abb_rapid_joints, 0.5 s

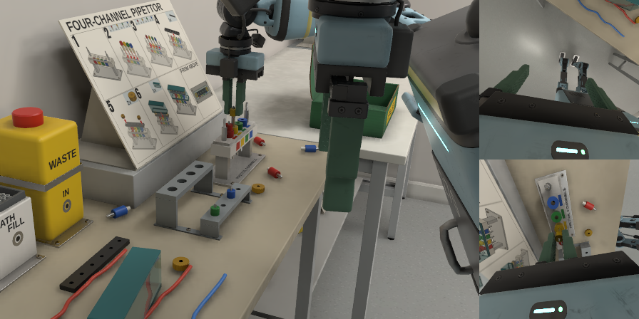R joints 145 78 -115 99 -84 93 -55, 450 -492 144, 0 -1 -100, -97 25 0, 14. L joints 7 129 60 129 -40 90 -114, 291 222 325, 0 0 -100, 0 -100 0, 110. Torso joints 415. Base. Camera 330 660 502, 8 -92 -38, -99 -10 4
T_ROB_R: MoveAbsJ [145.2,77.5,-115.0,99.5,-83.7,93.1,-54.5], vmax, fine, tool0;
T_ROB_R: g_MoveTo 14.4;
T_ROB_L: MoveAbsJ [7.3,128.9,60.3,128.9,-39.9,90.1,-113.9], vmax, fine, tool0;
T_ROB_L: g_MoveTo 110.0;
Set_torso [414.6];
Set_base [0.0,0.0,0.0];

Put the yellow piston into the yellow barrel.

T_ROB_R: MoveAbsJ [144.1,77.7,-115.3,99.7,-84.2,91.8,-54.5], vmax, fine, tool0;
T_ROB_R: g_MoveTo 0.4;
Set_base [0.0,-0.1,0.0];
